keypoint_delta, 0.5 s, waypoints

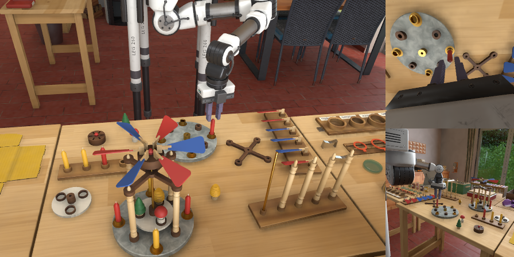R 96 597 881, 1 100 0, 93 -1 38, 24. Base. Camera 703, 3 59 80, 100 -5 0

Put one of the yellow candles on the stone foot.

R434473470495501500503501503 B500500500
